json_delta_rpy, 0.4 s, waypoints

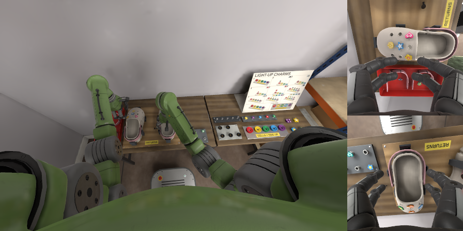R 410 2 118, 0 0 -100, 8 100 0, 92, tips 19 -54 146, 18 54 146, -18 55 146, -18 -56 146. L 510 277 144, -1 -12 -99, -100 1 0, 37, tips 18 31 132, 18 -23 131, -18 -23 131, -18 22 131. Base. Head -5 60. Camera 100 -4 779, 50 -4 -87, -9 -100 0

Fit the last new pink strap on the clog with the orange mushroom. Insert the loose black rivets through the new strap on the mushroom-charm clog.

{"right": {"position": {"x": 1.9, "y": -48.6, "z": 6.9}, "rotation": {"roll": 0.9, "pitch": 0.0, "yaw": -17.4}, "grip": 0.54, "thumb": {"thumb_x": 0.0, "thumb_y": 8.4, "thumb_z": 0.3}, "index": {"index_x": 0.0, "index_y": -18.9, "index_z": -12.4}, "middle": {"middle_x": 0.0, "middle_y": -18.9, "middle_z": -11.1}, "ring": {"ring_x": 0.0, "ring_y": 19.2, "ring_z": -10.2}}, "left": {"position": {"x": -4.7, "y": -57.4, "z": 1.5}, "rotation": {"roll": 0.5, "pitch": -0.5, "yaw": 0.0}, "grip": 0.18, "thumb": {"thumb_x": 0.0, "thumb_y": -9.0, "thumb_z": -1.9}, "index": {"index_x": 0.0, "index_y": 5.0, "index_z": 0.0}, "middle": {"middle_x": 0.0, "middle_y": 5.0, "middle_z": 0.0}, "ring": {"ring_x": 0.0, "ring_y": -4.0, "ring_z": 0.0}}, "base": {"forward": -0.1, "left": -0.1, "turn_left": 0.0}, "head": {"pan": 0.2, "tilt": 0.0}}
